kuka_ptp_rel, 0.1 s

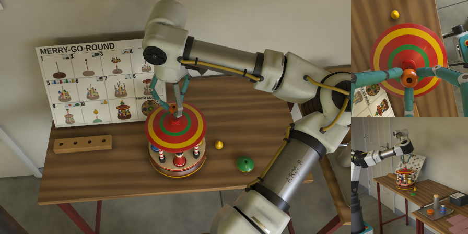R joints 125 54 -94 120 114 -99 -61, 504 -214 259, -1 0 -100, -61 79 0, 25, tips 0 -19 199, 16 9 199, -17 9 199. Torso joints 262. Base. Camera -40 -152 979, 58 -7 -81, -18 -98 -4

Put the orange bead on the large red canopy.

PTP_REL {A1 -0.22, A2 0.08, A3 -0.06, A4 0.34, A5 -0.21, A6 0.24, A7 0.19}
GRIP(9.9)
